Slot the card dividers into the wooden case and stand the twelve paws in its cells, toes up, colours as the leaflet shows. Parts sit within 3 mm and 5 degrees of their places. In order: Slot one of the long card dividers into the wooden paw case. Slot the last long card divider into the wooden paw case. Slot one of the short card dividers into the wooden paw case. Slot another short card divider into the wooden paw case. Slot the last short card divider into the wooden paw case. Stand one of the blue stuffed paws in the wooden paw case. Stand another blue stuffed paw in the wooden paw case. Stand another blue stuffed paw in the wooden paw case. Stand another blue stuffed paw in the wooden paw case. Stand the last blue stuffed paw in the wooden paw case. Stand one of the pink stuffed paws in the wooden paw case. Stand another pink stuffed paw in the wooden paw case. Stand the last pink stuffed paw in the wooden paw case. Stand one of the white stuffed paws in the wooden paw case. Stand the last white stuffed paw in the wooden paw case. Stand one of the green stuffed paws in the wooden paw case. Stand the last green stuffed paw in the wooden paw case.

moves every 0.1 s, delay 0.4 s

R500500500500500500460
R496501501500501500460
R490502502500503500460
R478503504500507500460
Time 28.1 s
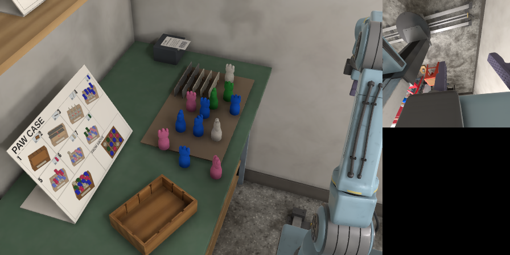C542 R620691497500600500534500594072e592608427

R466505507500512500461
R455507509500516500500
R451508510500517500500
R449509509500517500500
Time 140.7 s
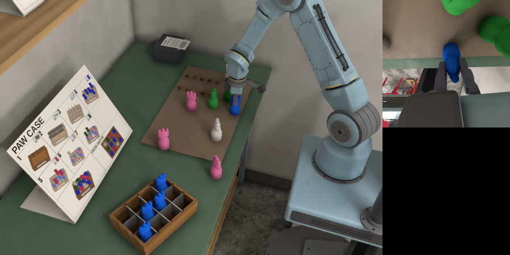C542 R542749555500600499516501599023e572626530

R499471499
R497459496500499500500
R492454487500497500500
R486456478500495500500
R478467468500493500500
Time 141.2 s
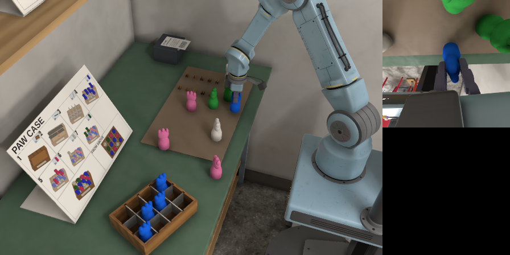C542 R542744555501600499517501599023e574624528

R473480461500491500500
R469491456500490500500
R468497454500490500500
R468500455499490500500
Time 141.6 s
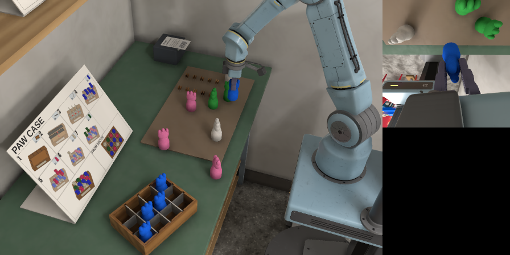C542 R537725548500600500511500599023e581614517

R468501455499490500500
R469501454500490500500
R469500454500490500500
R468500454500490500500
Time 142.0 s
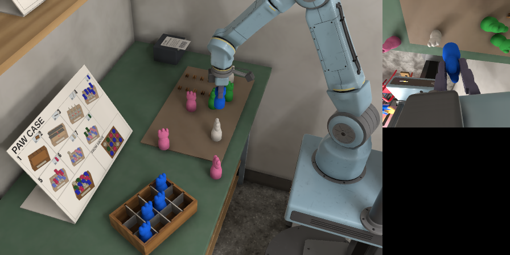C542 R523721529500600500496500600023e577612507

R468500454500490500500e479509488
R469500454500490500500
R469500455500490500500
R468500454500489500500
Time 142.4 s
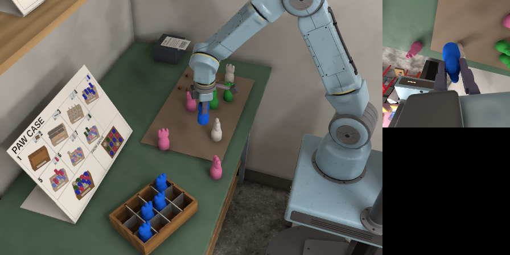C542 R509721509501600500481500598023e569614501

R468500454500489501500
R468500453499490501500
R469500454499490500500
R468500455500490500500
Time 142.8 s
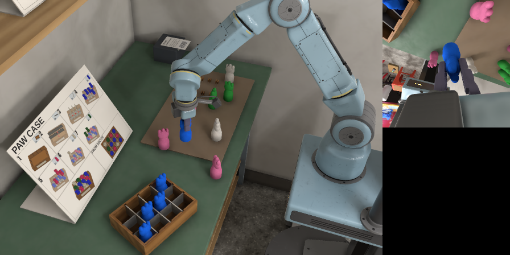C542 R495721489501600500466500594023e559618495

R468500453500490500500
R469500454500490500500
R469500455500490501500
R468501454500490501500
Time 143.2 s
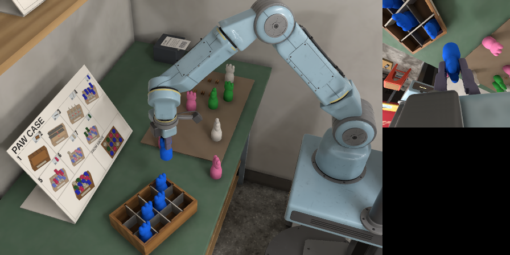C542 R480721469501600500451501587023e548625487

R469501455500490500500
R472500459500491500500
R476501465500492500500
R484505477500495501500
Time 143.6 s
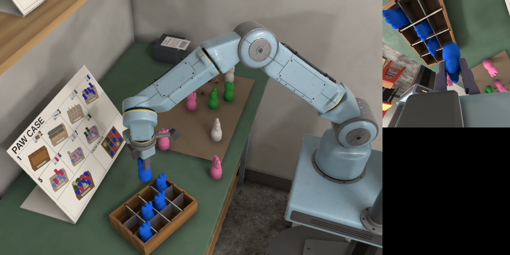C542 R466721450501600500438500579023e537636476

R492509489500498501500
R498506497
hold
hold
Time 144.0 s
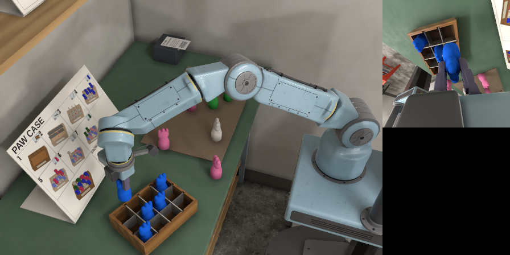C542 R454722433501600500428500570023e528651463

hold
R500505500500500499500
R500512500500501499500
R499522500501501499500
R499529500501501500500
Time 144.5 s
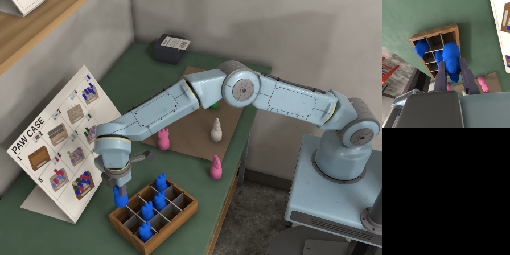C542 R453724431500600500428500569023e526654461

R499532499
R500532500
R500529500
R500524500
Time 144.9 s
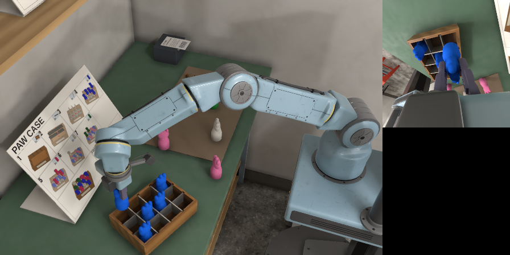C542 R453728431501600501429500570023e525657460

R500517500
R500512500
R500506500
hold
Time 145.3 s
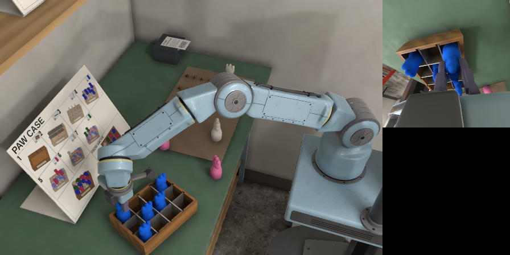C542 R453743431501600501429500570023e522663460

hold
R500500500500500499510
R500500500500500499509
R500500500500500500500
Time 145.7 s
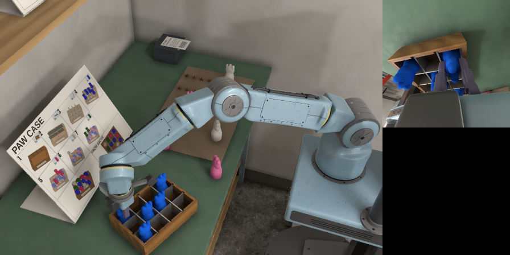C542 R453748431501600501429500570023e521666460

hold
hold
R501499499
R502495499
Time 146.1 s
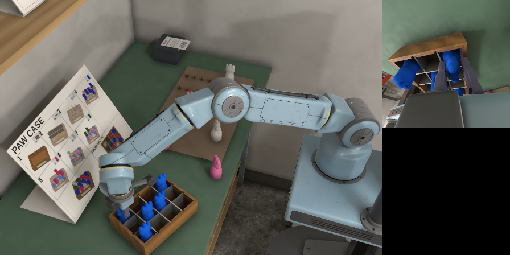C542 R453748431502600501429500570031e521666460

R501489499
R502478501500499500503
R505467504500497500500
R515466512500493500500e513467517
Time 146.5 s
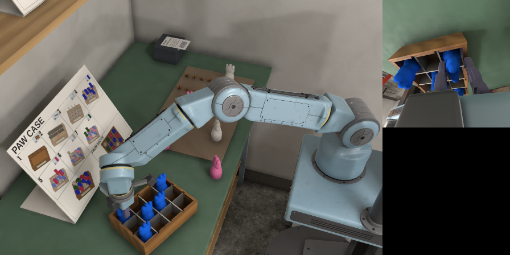C542 R453748431501600501429500570032e522666460

R527476521500488500500e517459527
R536488528500484500500e520459531
R540495530500481500500
R541499531500481499500
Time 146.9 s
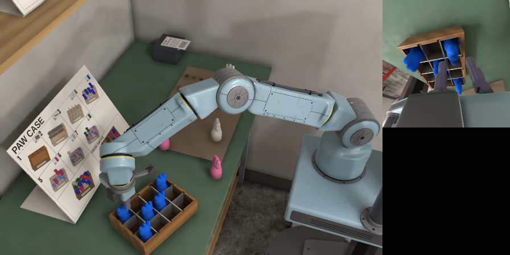C542 R455737432501600501427500568035e524660461

R541500532500481499500
R541500532499481500500
R541500531499481500500
R541500530500481499500
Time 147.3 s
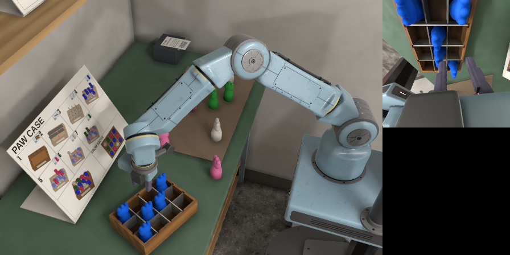C542 R471732444500600502412499547035e532643473

R540501530500481499500
R540500531500481500500
R541500533500481500500
R541500532500482499500
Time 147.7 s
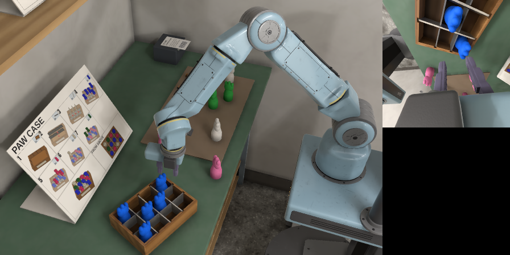C542 R489732457500600501402500520035e543630485

R541500531500482499500
R537503528500483500500
R531508523500485500500
R521513516500490499500
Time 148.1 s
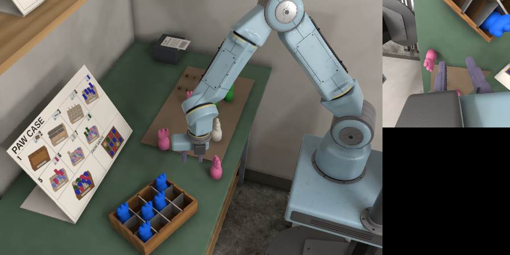C542 R505732469499600501400499495035e554622495

R510514508500496499500
R503512503
hold
R500501500500500500500
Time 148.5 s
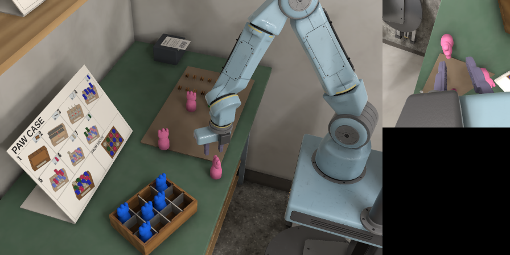C542 R523735481500600501405500468035e564617501

hold
R500500500
R500502500
R500506499
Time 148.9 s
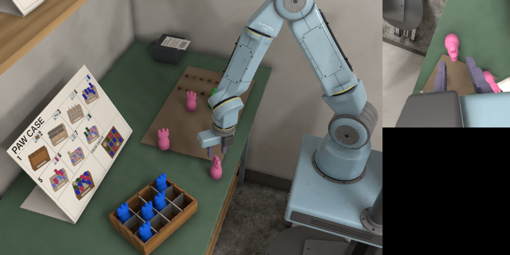C542 R524739483500600501406500466035e563618502

R500513498
R500521498
R499523499499500500500
R499521499
R499514500
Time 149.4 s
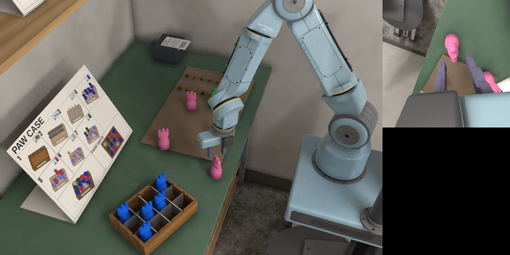C542 R524740482500600500406500466035e562619502

R498508499
hold
R499501500
hold
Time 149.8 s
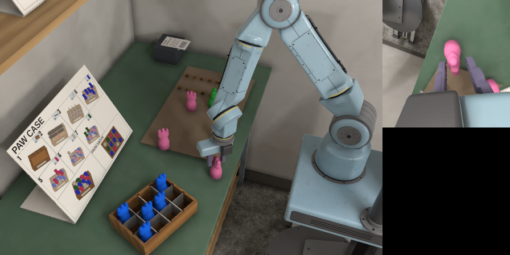C542 R524749482500600499406500466035e554624501

R500500500500500500485
hold
hold
hold
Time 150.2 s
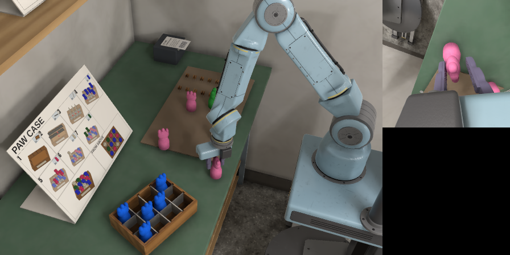C542 R523751482500600500406500466035e552626500

hold
R500500500500500500495
hold
hold
R500494500
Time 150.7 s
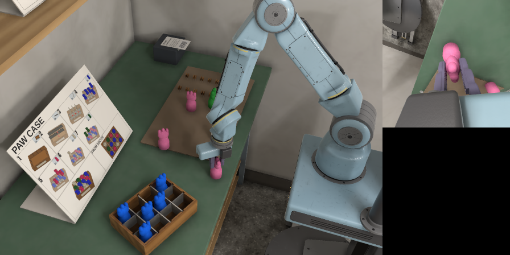C542 R523751481500600500406500466023e552626500

R500486500
R500473500
R499463499
R496454495500503500500
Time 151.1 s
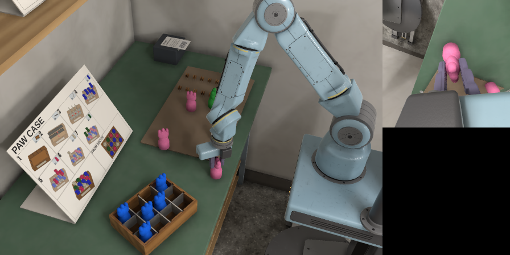C542 R523751481500600500406500466023e552626500

R492454489500506500500
R486460480500510499500
R480471473500514499500
R475484468500517500500
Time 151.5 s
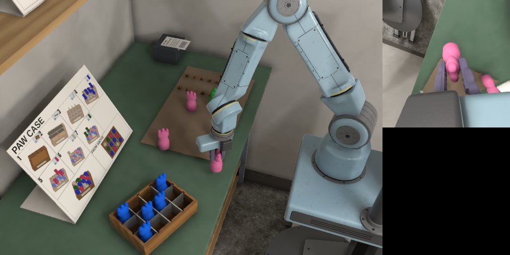C542 R523740481500600500406500466023e561619502

R475494467500518500500
R476500468500518500500
R476501468500518500500
R475500467500518500500
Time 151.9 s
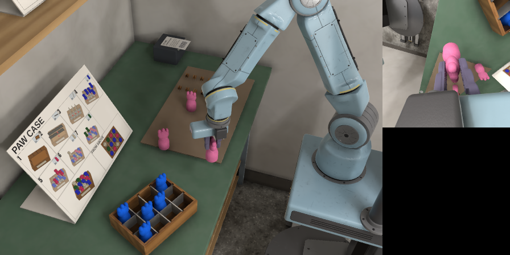C542 R517723474500600500402500480023e569613498

R475500468500518500500e479512482
R475500467500518501500e479513481
R476500468500517501500
R475500467500518500500
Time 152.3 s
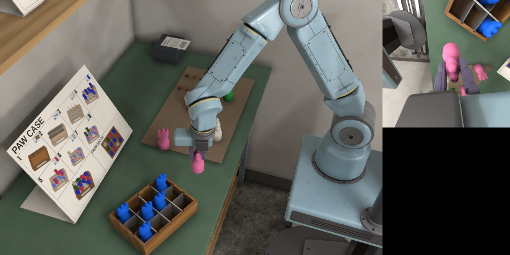C542 R506721460500600500400500508023e560617490

R475500468500518500500
R475500467500518500500
R476500468500517500500
R478500472500515500500
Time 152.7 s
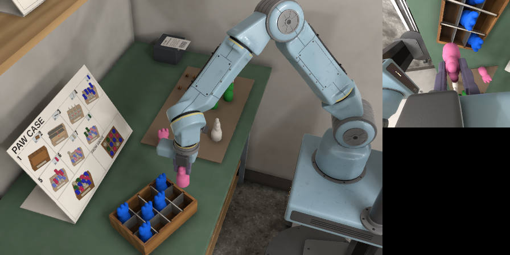C542 R495721446500600500406500534023e551623481

R483501477500513501500
R489505486500508501500
R494508492500504500500
R498506498
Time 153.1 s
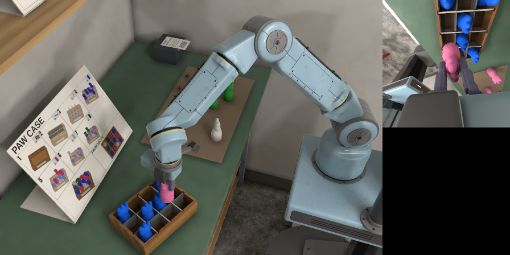C542 R484721432501600500419501558023e543630470

hold
hold
hold
R500506500
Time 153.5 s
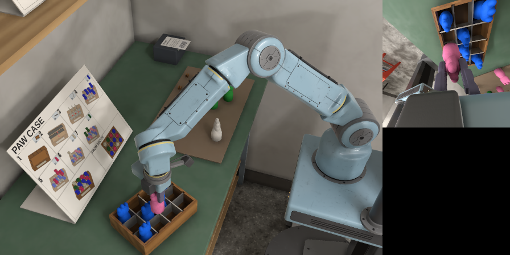C542 R478723425501600500427500569023e539635464

R500513499
R499522499500501500500
R499529499
R500532500
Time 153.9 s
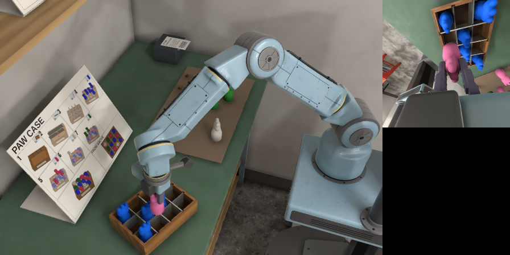C542 R478724425501600500428500569023e539635464

R500532500
R500529501
R500524500
R500517500
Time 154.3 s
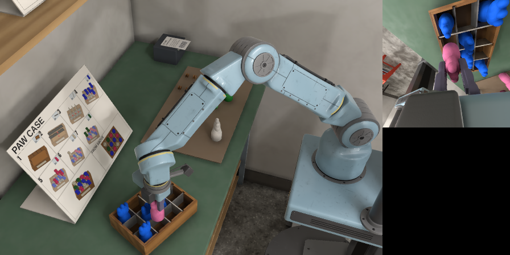C542 R478733424501600500428500569023e535640463

R500512500
R500506500
hold
hold
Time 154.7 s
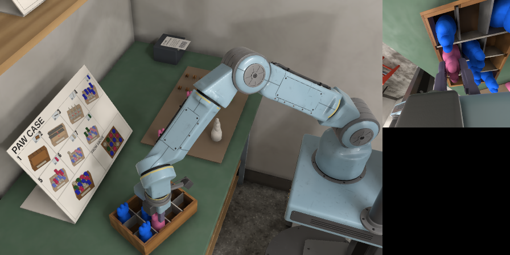C542 R478745425501600500428501570023e531646462

R500500500
hold
hold
hold
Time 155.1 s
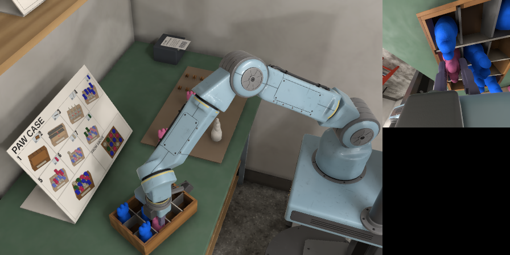C542 R478748425500600500428500570023e530647461

R500500500500500500510
R500500500500500500509
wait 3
R501500499
R502497498
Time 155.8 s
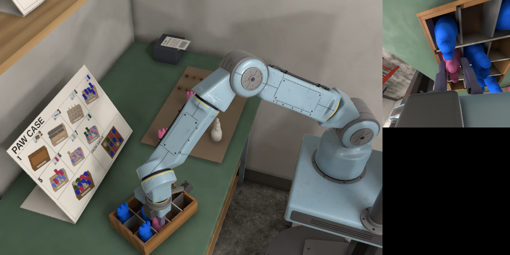C542 R478748425500600500428500570030e530647461

R501491499
R500482500
R500470501
R500463507500501500503
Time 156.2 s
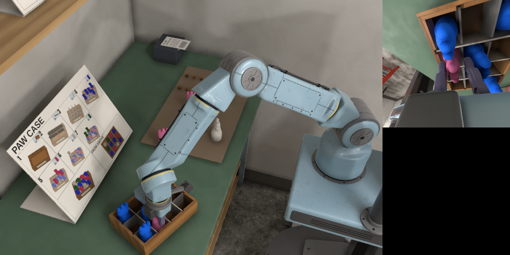C542 R478748425500600500428500570032e530647461

R500465519500503500500
R499476533500506500500
R499488545500508500500
R499497552500509500500
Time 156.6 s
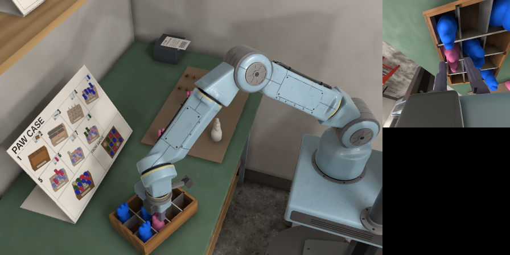C542 R478740424500600500428500570032e533643462

R498500554500509500500
R498501554500509500500
R499500554500509500500
R499500554500510500500
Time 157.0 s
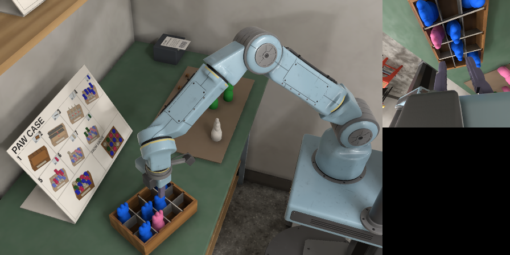C542 R478729437500600500434500575035e539635470

R499500553500509500500
R498500553500509500500
R498500555500509500500
R498500552501509500500
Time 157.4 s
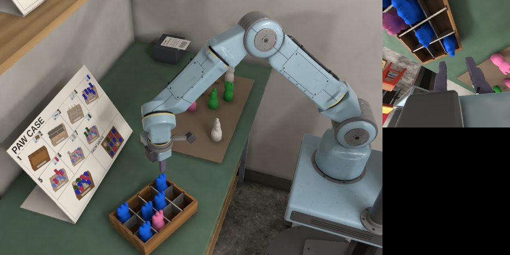C542 R478729461500600500445500584035e542631482

R499500554501509500500
R499503550500509500500
R499511542500507500500
R499516528500505500500
